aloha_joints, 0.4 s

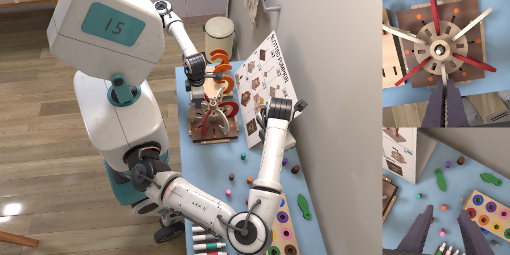R joints 120 59 -100 109 -76 95 -130, 443 -280 304, 14 0 -99, 0 -100 0, 47. L joints 90 30 -90 122 -90 90 -108, 336 78 157, 0 0 -100, -35 -94 0, 5. Torso joints 392. Base. Camera 83 -537 1138, 16 47 -87, 91 -41 -6
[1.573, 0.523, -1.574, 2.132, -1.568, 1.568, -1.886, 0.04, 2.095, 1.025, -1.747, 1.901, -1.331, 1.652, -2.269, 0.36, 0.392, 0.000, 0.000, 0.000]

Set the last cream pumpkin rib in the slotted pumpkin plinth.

[1.573, 0.522, -1.598, 2.134, -1.581, 1.549, -1.884, 0.00, 2.093, 1.025, -1.748, 1.902, -1.333, 1.650, -2.268, 0.36, 0.393, 0.000, 0.000, 0.000]
